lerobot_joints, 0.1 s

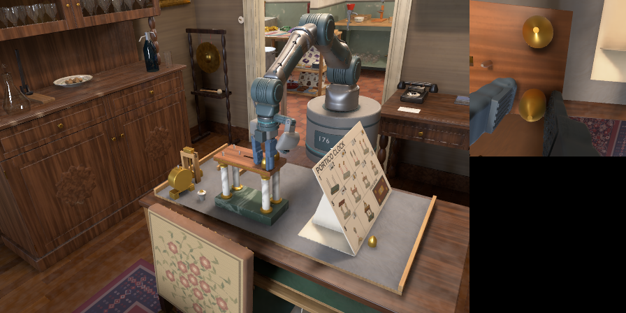R joints -1 51 63 0 65 13, 734 17 236, 0 0 -100, 21 98 0, 35. Torso joints 299. Base. Camera 1615 543 796, -71 -54 -45, -58 82 -6
{"j1.pos": -1.3, "j2.pos": 51.4, "j3.pos": 63.1, "j4.pos": 0.3, "j5.pos": 65.3, "j6.pos": 13.1, "grip.pos": 38, "t1.pos": 298.6, "forward.pos": 0.0, "left.pos": 0.0, "turn_left.pos": 0.0}

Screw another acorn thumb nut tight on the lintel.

{"j1.pos": -1.3, "j2.pos": 50.3, "j3.pos": 65.3, "j4.pos": 0.2, "j5.pos": 64.4, "j6.pos": -15.8, "grip.pos": 38, "t1.pos": 298.6, "forward.pos": 0.1, "left.pos": -0.1, "turn_left.pos": 0.0}
